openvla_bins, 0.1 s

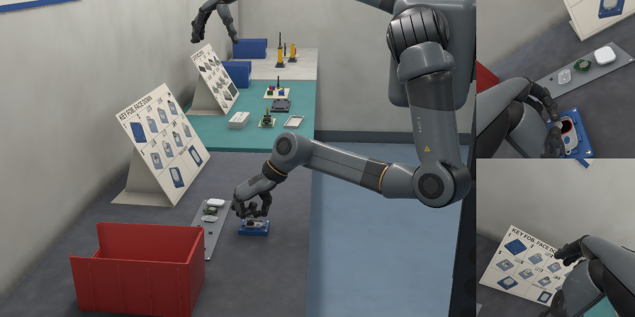R -62 -323 1460, 2 94 34, -91 -12 39, 96, tips 17 -13 122, 29 106 123, 6 107 125, -18 107 121. L 34 151 1373, 6 90 43, 100 -7 1, 0, tips 17 -34 108, 25 -56 109, 6 -44 71, -13 -40 63. Camera 1446, -2 -94 -34

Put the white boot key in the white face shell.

128 128 128 128 128 128 255 128 128 128 128 128 128 128 128 128 128 128 128 131 129 128 128 128 128 0 128 128 128 128 128 128 128 128 128 128 128 128
